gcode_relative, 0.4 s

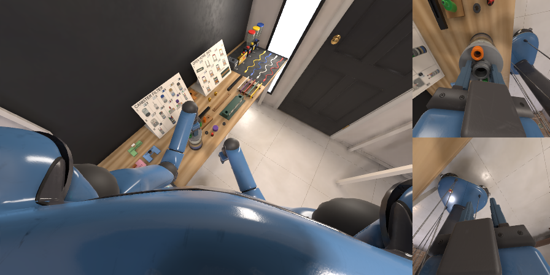R 386 -80 102, 0 0 -100, 54 -84 0, 40. L 514 140 195, 0 0 -100, -78 -62 0, 43. Base. Camera 94 8 947, 46 6 -89, 13 -99 0

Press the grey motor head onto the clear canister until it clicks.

T2 G91 G1 X0.0 Y0.0 Z-21.8 A0.0 B0.0 C0.0 S32.8
